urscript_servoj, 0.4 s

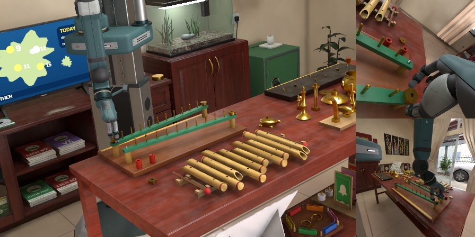R joints -30 58 124 -39 0, 439 239 871, 0 0 -100, 86 50 0, 16, tips 7 26 125, 23 69 125, 6 44 70. Torso joints 801. Base. Camera 1891 1069 1551, -87 -34 -36, -33 94 -10
servoj([-0.5283, 1.0048, 2.1668, -0.6785, -0.0003])
rq_move(213)
set_thumb([0.007, 0.026, 0.125])
set_index([0.023, 0.069, 0.125])
set_middle([0.006, 0.044, 0.070])
set_torso([0.801])
set_base([0.000, 0.000, 0.0000])

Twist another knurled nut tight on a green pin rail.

rq_move(255)
set_thumb([0.006, 0.043, 0.124])
set_index([0.026, 0.053, 0.123])
set_middle([0.006, 0.044, 0.069])
set_base([0.000, 0.000, 0.0002])
